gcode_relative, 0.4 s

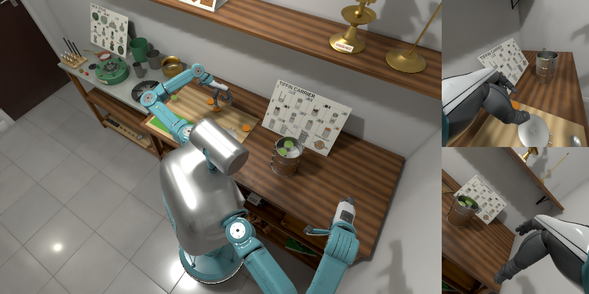R 381 -360 418, 23 13 -96, 84 48 26, 96, tips 15 -12 123, 21 106 124, 4 106 125. L 335 409 262, -13 -51 -85, -97 26 -1, 34, tips 15 -13 124, 15 -80 125, 6 -44 74. Base. Camera -64 -475 1296, 21 52 -83, 90 -44 -5

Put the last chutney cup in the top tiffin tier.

T2 G91 G1 X-34.8 Y78.4 Z-17.8 A0.0 B0.0 C16.6 S34.0
